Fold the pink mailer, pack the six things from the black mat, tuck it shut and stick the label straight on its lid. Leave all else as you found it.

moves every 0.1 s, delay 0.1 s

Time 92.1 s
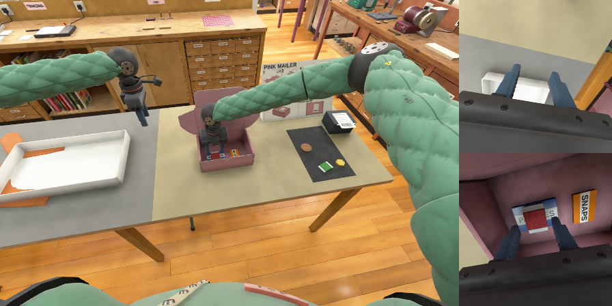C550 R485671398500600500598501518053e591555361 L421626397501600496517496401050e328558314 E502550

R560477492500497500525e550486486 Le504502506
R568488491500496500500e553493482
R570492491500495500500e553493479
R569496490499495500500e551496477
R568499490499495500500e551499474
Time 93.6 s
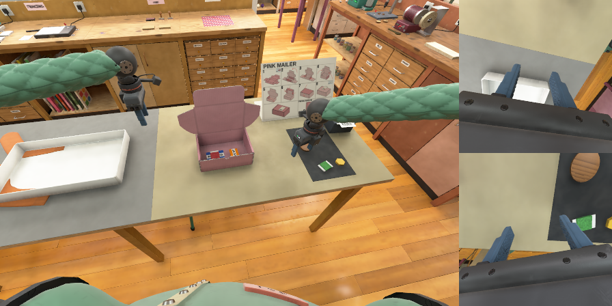C550 R582662385499600500590501543078e666545311 L420625398501600496517496401050e326558314 E502550

R563505492500495500500
R552503493500496500500e519512471
R536503494500497499500e512516480 Le504503506
R521500497
R507498499
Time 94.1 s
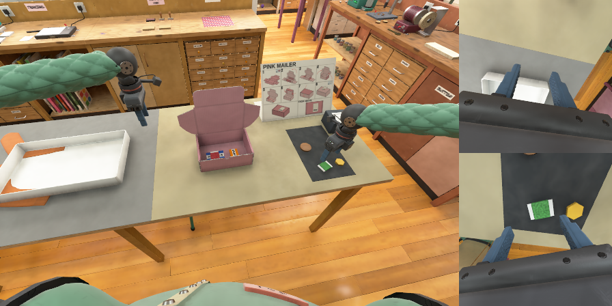C550 R610665381499600500586501551078e679550292 L420625398501600496517496401050e326558315 E502550

R501498499500500500500
R499499499
hold
R500504500
R500513502
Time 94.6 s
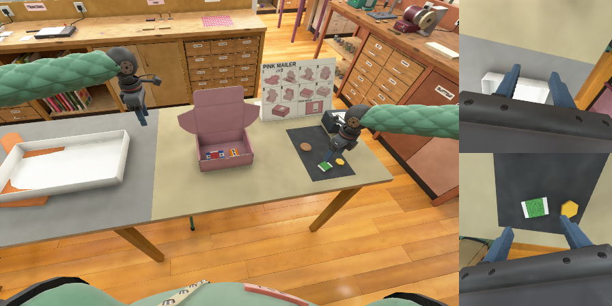C550 R612665381499600500586501551078e680550290 L420625398501600496517496401050e326558314 E502550

R500525503500501500500
R500535504
R501534503500501500500e487515521
R500525501
R499515500
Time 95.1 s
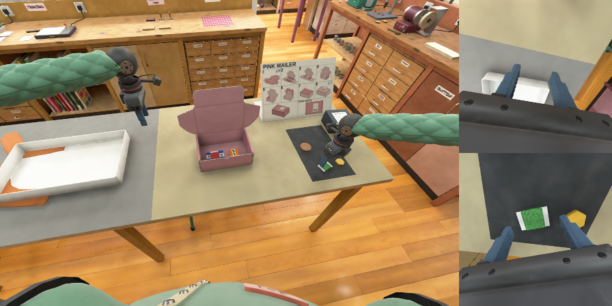C550 R613679383499600499587501550078e676556296 L420625398501600496517496401050e326558314 E502550

R500512498
R500508498
hold
hold
hold
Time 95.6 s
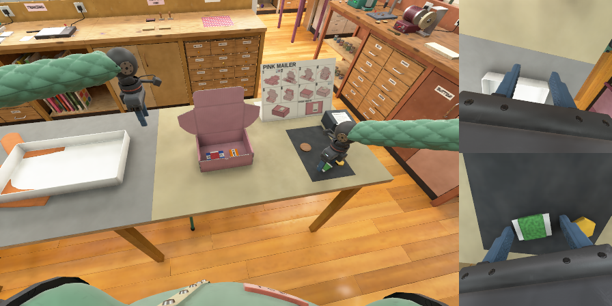C550 R613686383499600500587501550078e675559298 L420626398501600497517496401050e326558314 E502550

R500499499500500500495
hold
R499499499500500500495
R499499499500500500495
R500498499500500500495
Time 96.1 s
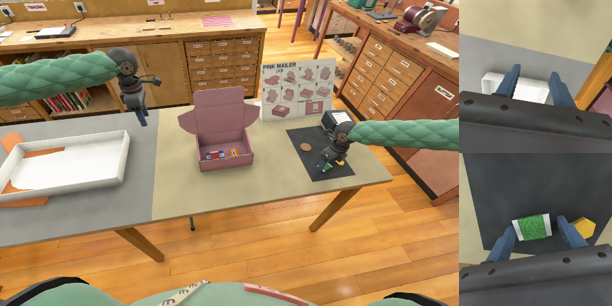C550 R612686383499600500587501550068e675559298 L420626398501600496517496401050e326558314 E502550

R500498499500500500495
R500499499501500500495
R499499499501500500495
R500499499500500500495
R500498499500500500495
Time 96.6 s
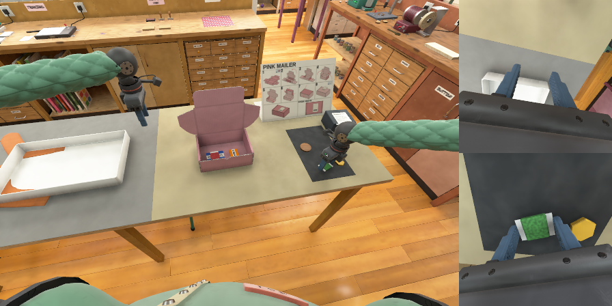C550 R612686383499600500587501550057e675559298 L420626398501600496517496401050e326558314 E502550

hold
R500499499500500500495
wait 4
R499499499
R498499499
hold
hold
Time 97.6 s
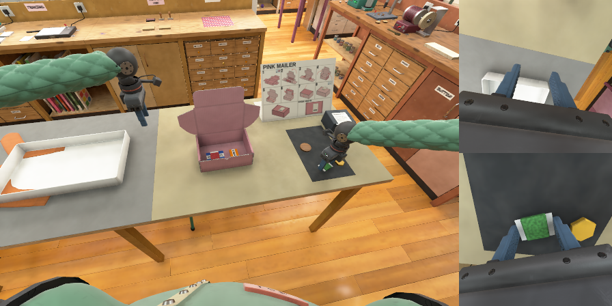C550 R612686383499600500587501550057e675559298 L420626398501600496517496401050e326558314 E502550

hold
R500490499
R496481499e498494504
R479474503500501500500e492491514
R459475506500502499500e484493526
R443479509500504499500e476498536
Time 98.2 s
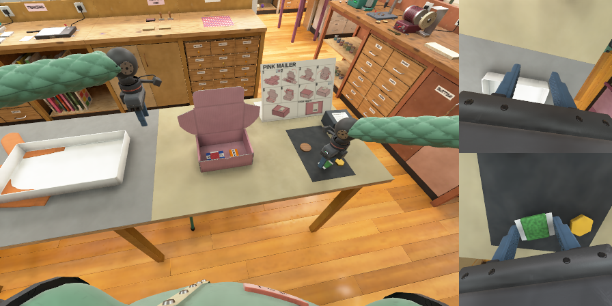C550 R609680384499600500587501549057e675556298 L420625398501600496517496401050e326558314 E502550

R436482510500505500500e470499542
R433482509500506500500e467500543
R434479508500506500500e465500542
R435475506500506501500e464497540
R435474505500506501500e462494540
